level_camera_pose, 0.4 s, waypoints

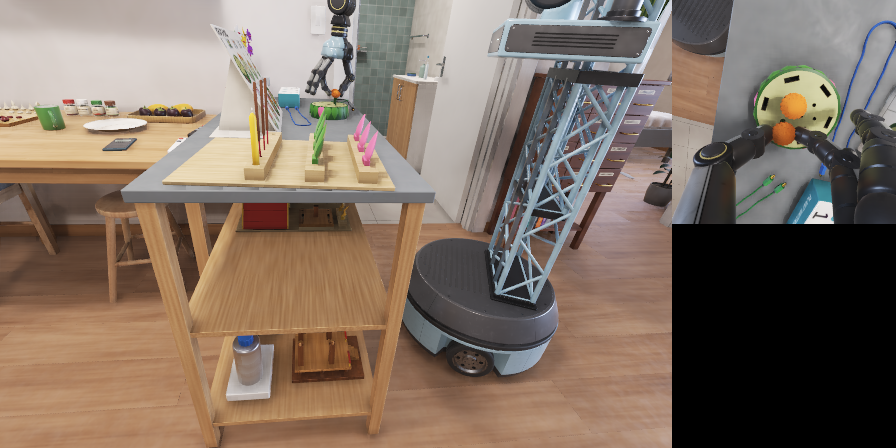R 1 129 1284, -5 100 -2, -93 -5 -37, 23, tips 0 -25 175, 30 95 176, 0 21 178, -30 96 176. Base. Camera 1072, 2 48 87, 100 -5 0
R500532571495600498407495463023t500500500i500500500m500500500r500500500 B500500500

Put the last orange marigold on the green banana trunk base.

R500532571495600498407495463026t500498500m500501500
